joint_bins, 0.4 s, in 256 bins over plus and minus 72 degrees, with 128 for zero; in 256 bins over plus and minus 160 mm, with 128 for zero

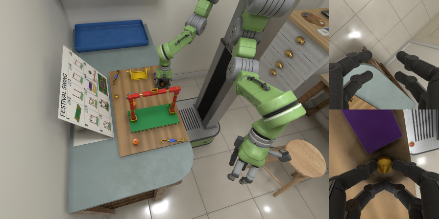R joints -39 -17 37 75 39 -117 -88, 350 24 25, 0 0 -100, -97 24 0, 18, tips 18 -16 146, 18 18 146, -18 5 145, -18 -5 146. L joints 65 -18 76 65 47 -130 -149, 280 626 274, 14 31 -94, 63 70 33, 36, tips 18 26 147, 18 -26 146, -18 -26 146, -18 26 146. Torso joints 807. Base. Camera 579 673 813, -21 -51 -84, -96 27 8

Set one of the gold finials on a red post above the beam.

126 121 146 133 143 103 140 6 128 128 128 128 128 128 128 128 128 128 128 128 128 128 128 128 128 128 128 74 128 128 128 128 128 128 128 128 128 128 128 128 128 128 128 128
